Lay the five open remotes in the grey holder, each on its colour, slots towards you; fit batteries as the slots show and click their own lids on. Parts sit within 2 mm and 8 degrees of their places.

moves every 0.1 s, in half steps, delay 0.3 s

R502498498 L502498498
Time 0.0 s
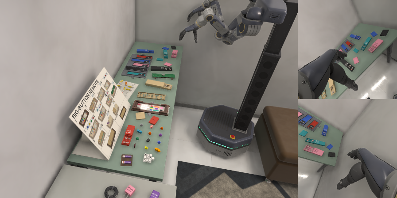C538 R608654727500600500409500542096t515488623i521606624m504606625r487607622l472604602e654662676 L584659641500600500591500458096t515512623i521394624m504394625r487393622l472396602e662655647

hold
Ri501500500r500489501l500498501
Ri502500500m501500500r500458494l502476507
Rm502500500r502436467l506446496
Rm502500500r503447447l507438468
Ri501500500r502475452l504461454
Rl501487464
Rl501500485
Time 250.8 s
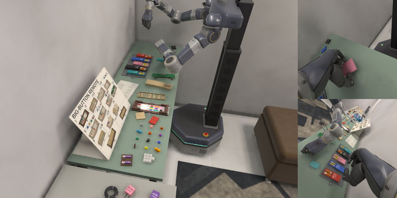C538 R508655678500600500482500402008t517531607i518563608m506544574r490540566l479539560e568646728 L547712650501600502447502415025t516481607i516426607m506456566r490459559l479460554e548663554

L400480478498476500500e486476496
L398492480500476500500e490484500
L398502480500476500500e491490507
L402508481500476502500e490490511
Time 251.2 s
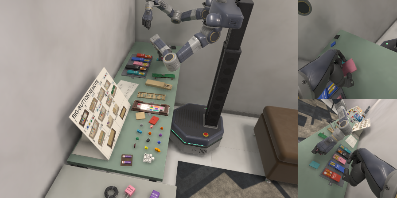C538 R508655678500600500482500402008t517531607i518563608m506544574r490540566l479539560e568646728 L531705647501600501459501409025t516481607i516426607m506456566r490459559l479460554e545658552

L412518482500476502500e492496515
L427526485500480502500e493502517
L455530491500488502500e496506516
L479528495
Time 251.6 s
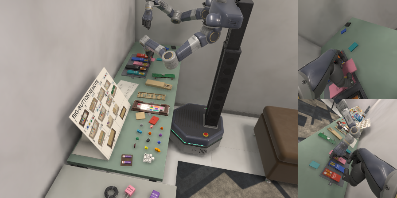C538 R508655678500600500482500402008t517531607i518563608m506544574r490540566l479539560e568646728 L509707643501600501476501403025t516481607i516426607m506456566r490459559l479460554e543656554

L494516497
hold
hold
L502500500500498500500
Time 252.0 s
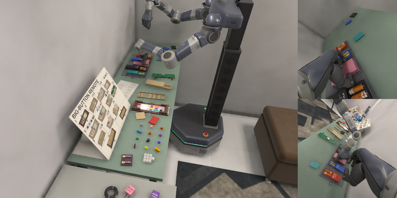C538 R508655678500600500482500402008t517531607i518563608m506544574r490540566l479539560e568646728 L502713641501600501482501402025t516481607i516426607m506456566r490459559l479460554e543657557

hold
L502502498498500498500
L502506498497500491500
L502510500500500490500
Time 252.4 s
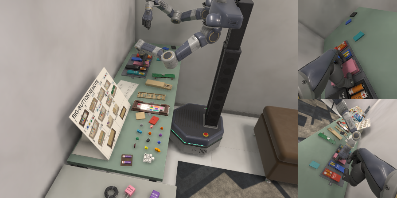C538 R508655678500600500482500402008t517531607i518563608m506544574r490540566l479539560e568646728 L502713642501600501482501402025t516481607i516426607m506456566r490459559l479460554e543657557

L502510500
L502508500
L500504500
L500502500
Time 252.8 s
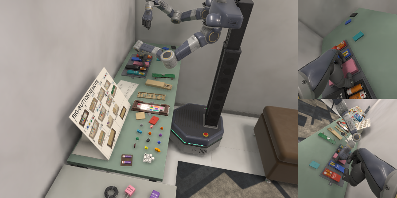C538 R508655678500600500482500402008t517531607i518563608m506544574r490540566l479539560e568646728 L502715642506600500482501402025t516481607i516426607m506456566r490459559l479460554e542658559

L500502498
L502502498t500499500i500502500
Lt500501500i500501500
Lt499502500i500498500
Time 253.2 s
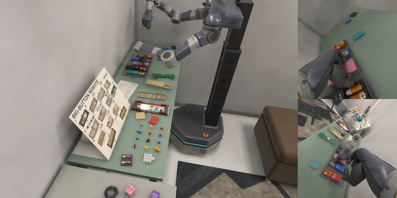C538 R508655678500600500482500402008t517531607i518563608m506544574r490540566l479539560e568646728 L502716642506600500482501402025t516481606i516426607m506456566r490459559l479460554e542658559

L502502500t499503501i500497500
Lt500503501i500496500
Lm500500501r500500501l500500501
Lt500501500m500501504r500501503l500500502
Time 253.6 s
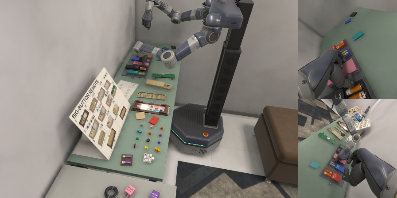C538 R508655678500600500482500402008t517531607i518563608m506544574r490540566l479539560e568646728 L502717642506600500482501402028t516483607i516424607m506456566r490459559l479460554e542659559

Lm500500506r500501505
L502498498m500500506
Lm500500504r500500503l500500502
L502496498r500500502
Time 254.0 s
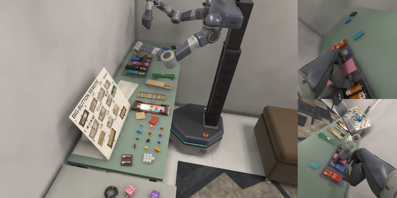C538 R508655678500600500482500402008t517531607i518563608m506544574r490540566l479539560e568646728 L502717642506600500482501402030t516485607i516422607m506457570r490460562l478460555e542659560

L502492500m500500501r500500502
L502488500502500502500m500500501l500500502
L502488500503500505500
L502490498503498507500t501492499i500508500l501501502
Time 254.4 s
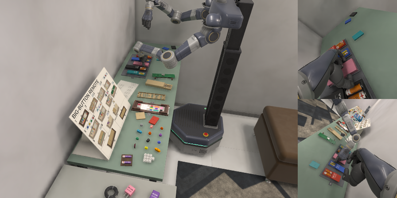C538 R508655678500600500482500402008t517531607i518563608m506544574r490540566l479539560e568646728 L502716642506600500482501402030t516485607i516422607m506457573r490460565l478460557e542658559

L502494498503500507500t502489499i501512500
L502498498503500505500
Lt501495500i501505500
Lt499502500i500502500
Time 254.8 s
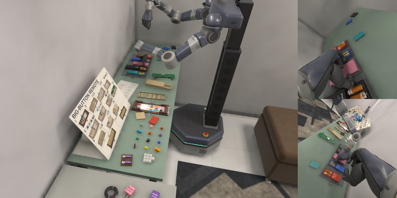C538 R508655678500600500482500402008t517531607i518563608m506544574r490540566l479539560e568646728 L502714642502600503482503402022t517479607i517428608m506457574r490460566l479461559e543659557

L500500500t499503500
Lt500499500
L502502500
Lt500500499i500501500
